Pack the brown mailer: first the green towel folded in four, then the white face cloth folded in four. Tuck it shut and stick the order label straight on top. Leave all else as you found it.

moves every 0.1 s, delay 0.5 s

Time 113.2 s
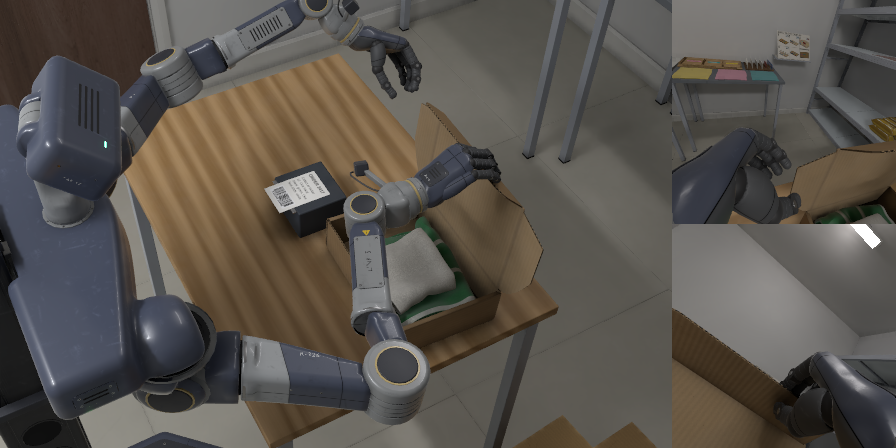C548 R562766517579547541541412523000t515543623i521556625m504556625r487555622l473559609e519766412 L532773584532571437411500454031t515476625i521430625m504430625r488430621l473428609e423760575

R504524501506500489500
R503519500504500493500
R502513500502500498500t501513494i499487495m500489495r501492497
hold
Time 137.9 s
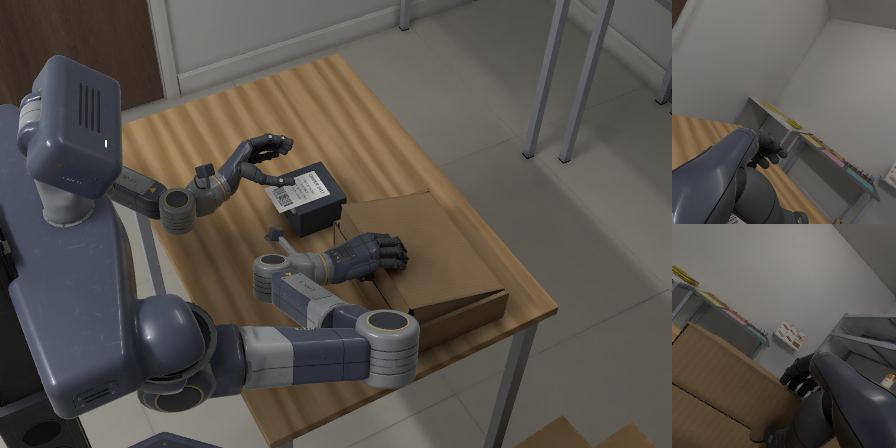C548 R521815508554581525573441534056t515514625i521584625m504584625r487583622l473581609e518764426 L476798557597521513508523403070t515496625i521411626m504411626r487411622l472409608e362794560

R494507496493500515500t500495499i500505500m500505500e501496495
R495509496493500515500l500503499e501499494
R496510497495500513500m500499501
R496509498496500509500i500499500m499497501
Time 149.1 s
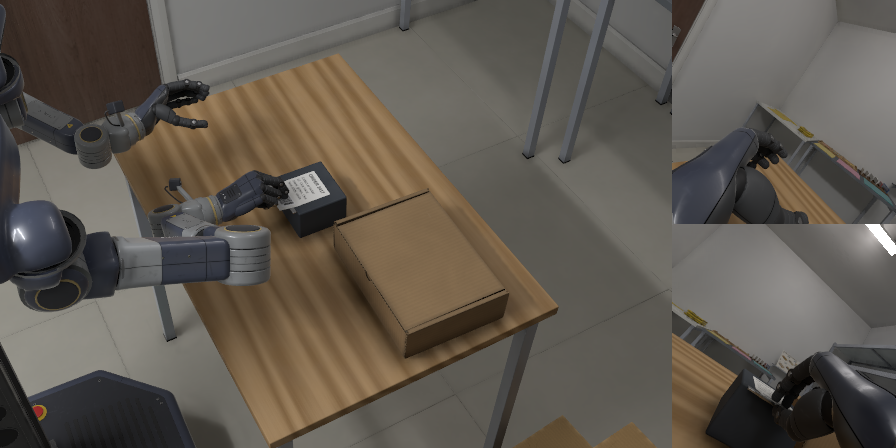C548 R471823559571561535555421527000t515539623i524554625m506555625r490540561l479540555e462776480 L431798598597521509504523403070t515496625i521411626m504411626r487411622l472409608e316795605

R498483500l500501499e503488500
R498475500t500506498i498494498m500497499r499501499l500501499e504483500
R500467501t501507498e506480496
R505462502r499501499l500501499e506479494
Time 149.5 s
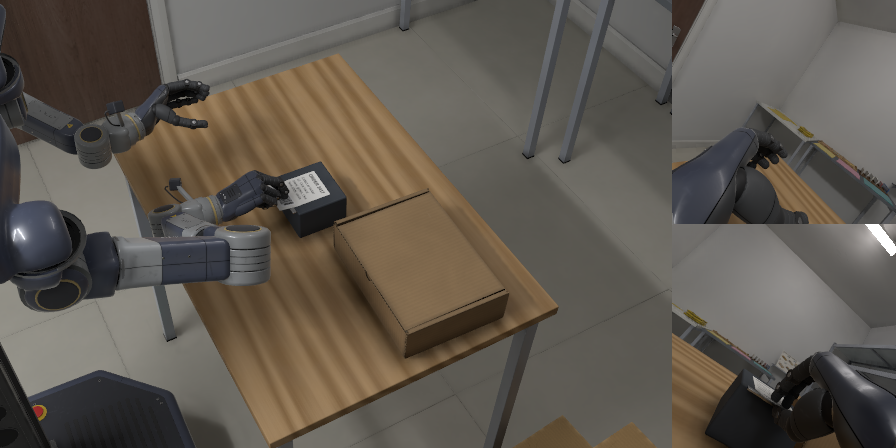C548 R471822559571561535555421527000t516539623i524553625m506554624r490540558l479540553e462775480 L431798598597521509504523403070t515496625i521411626m504411626r487411622l472409608e316795605

R509461503t501507498m500497499r500502499e506476493
R513463503e505477492
R523472507500500501500e505481489
R534483511500500502500e504485489
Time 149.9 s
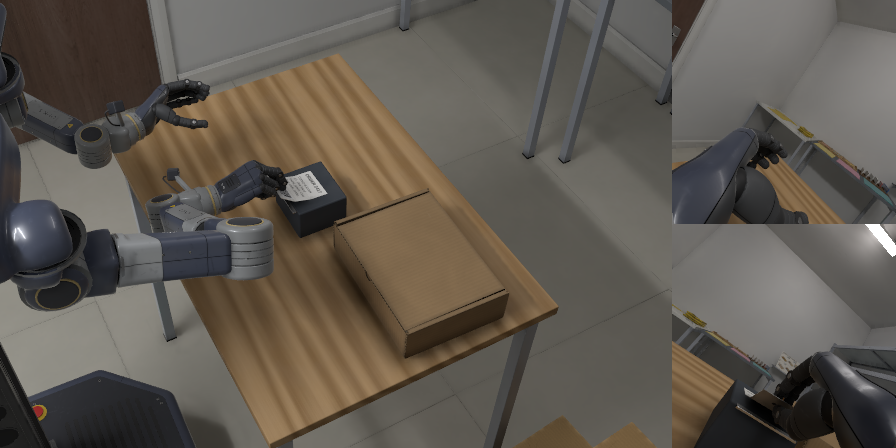C548 R471813559571562535555421527000t515539623i523551625m506552624r490542557l478541551e464769479 L430798598597521509504523403070t515496625i521411626m504411626r487411622l472409608e316794605

R543491513499499502500e503488490
R548494514499499502500e502492492
R549496514499500502500e501495496
R547496514499500502500e500497500
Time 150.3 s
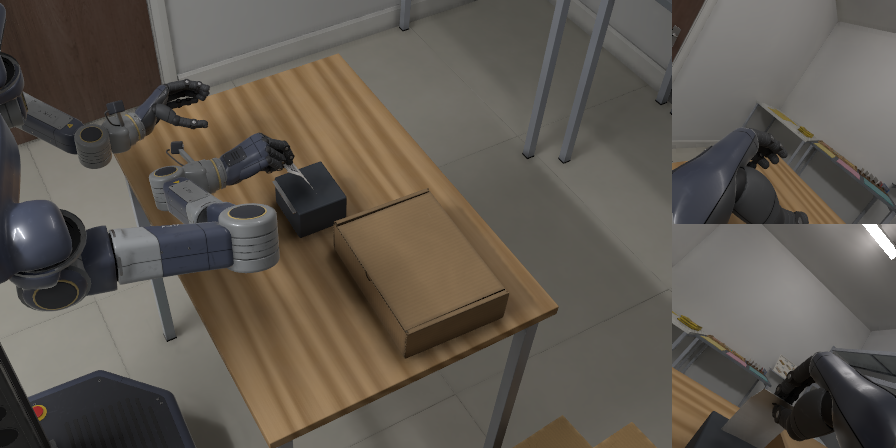C548 R477798562570562534556422527000t515539623i523551625m506552624r490543556l478542551e466759476 L431798598597521509504523403070t515496625i521411626m504411626r487411622l472409608e316795605

R537497511500499502500e500498502
R526497508500499501500
R513498503
hold
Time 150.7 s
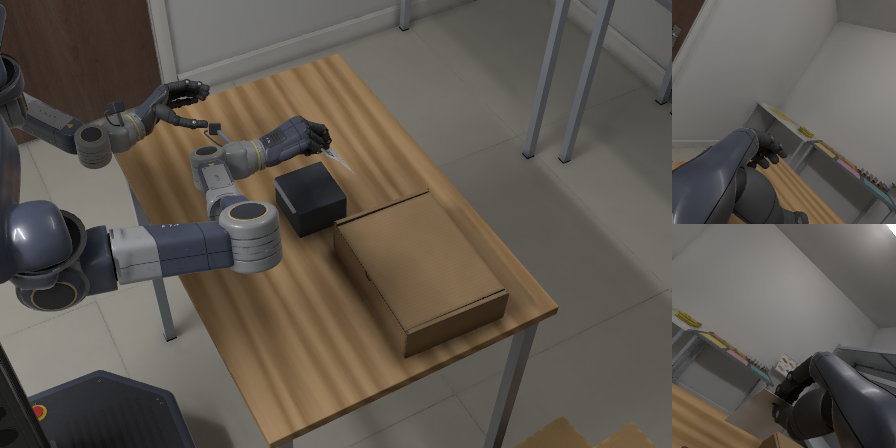C548 R498795569568565533559424529000t515539623i523551625m506552624r490543556l478542551e467755473 L431798598597521509504523403070t515496625i521411626m504411626r487411622l472409608e316795605

hold
hold
B500499500
B500493500
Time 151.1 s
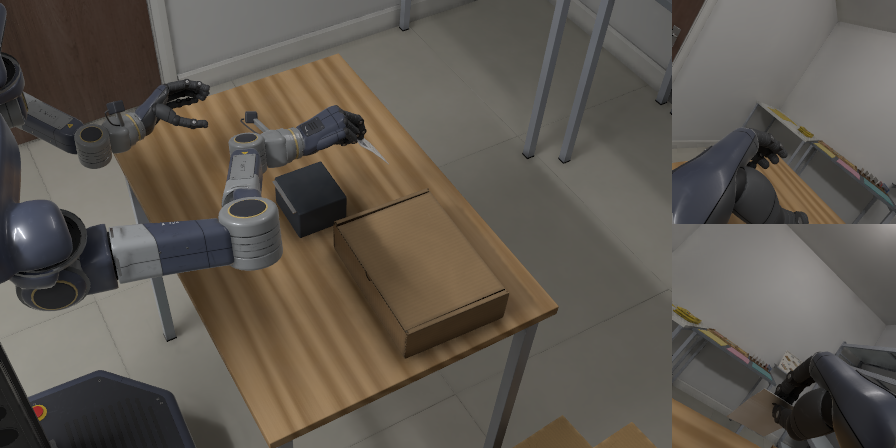C548 R510794573566567533560426530000t515539623i523551625m506552624r490543556l478542551e467754473 L431798598597521509504523403070t515496625i521411626m504411626r487411622l472409608e316794605

B501481499
B502468499
R503500494501500501500 B503456498
B503447498
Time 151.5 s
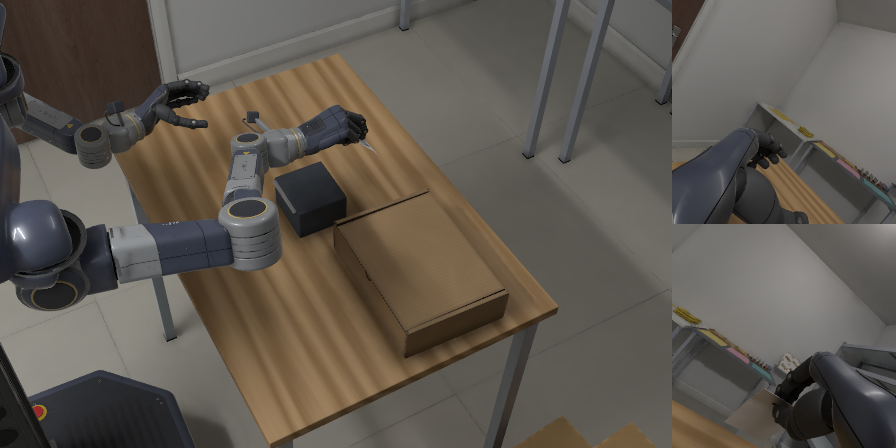C548 R510794573567567533560426530000t515539623i523551625m506552624r490543556l478542551e467755473 L431798598597521509504523403070t515496625i521411626m504411626r487411622l472409608e316794605

B503441498
B504440498
B504441497
B503445497
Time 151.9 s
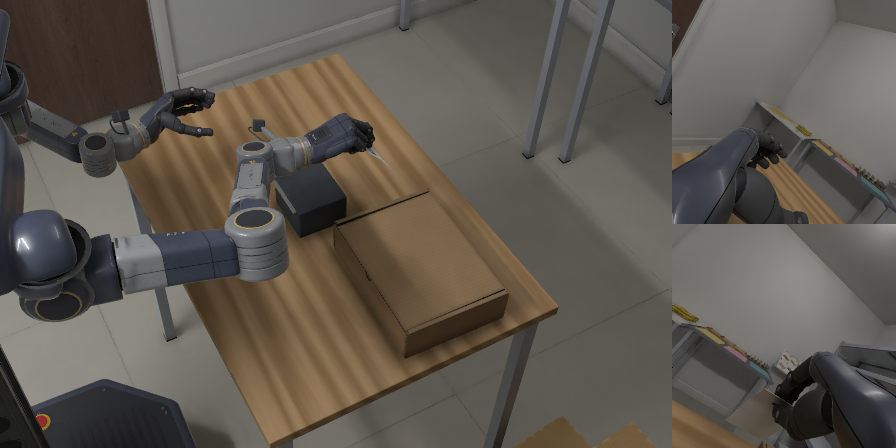C548 R516794562567567533560426530000t515539623i523551625m506552624r490543556l478542551e473755461 L437798587597521509504523403070t515496625i521411626m504411626r487411622l472409608e324795594

B502451498
B502461499
B502473499
B501486499
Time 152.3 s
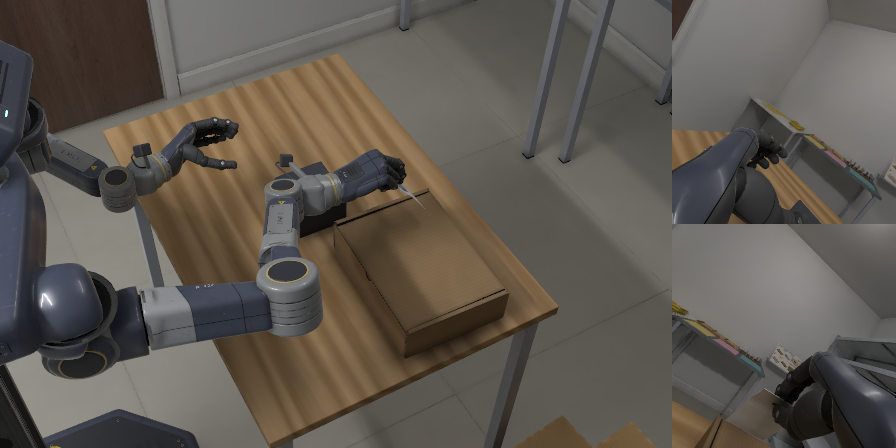C548 R530794537566567533561426529000t515539623i523551625m506552624r490543556l478542551e486755438 L451798563597521508503523403070t515496625i521411626m504411626r487411622l472409608e337794572

hold
hold
hold
hold
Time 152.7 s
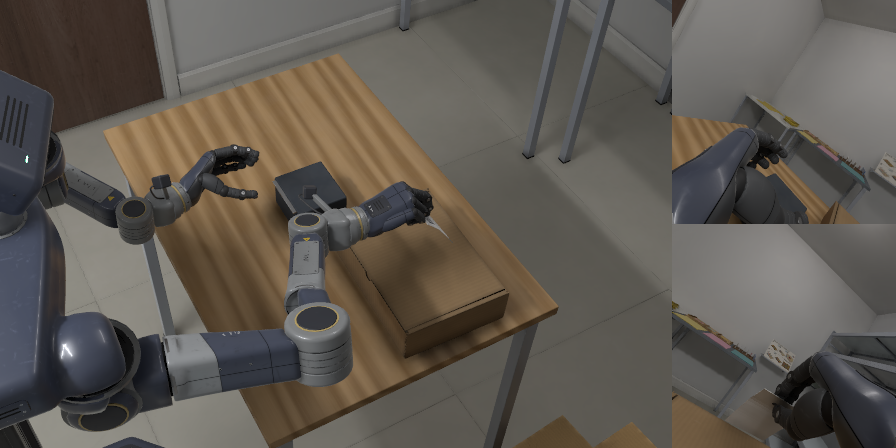C548 R540794520566567533561426529000t515539623i523551625m506552624r490543556l478542551e495755422 L461798546597521508503524403070t515496625i521411626m504411626r487411622l472409608e346794556

hold
R499504498500501500500
R497509499500502500500
R496514500500502500500
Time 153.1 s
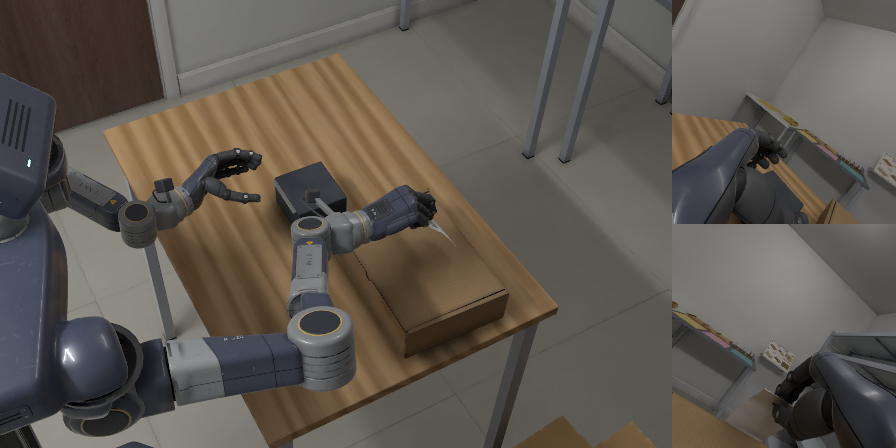C548 R539794521567567532561426529000t515539623i523551625m506552624r490543556l478542551e495755421 L460798547597521508503523403070t515496625i521411626m504411626r487411622l472409608e346794555

R496516499500503500500t500507498
R496515498
R495513497501501500500e498507504
R492514495e499506502
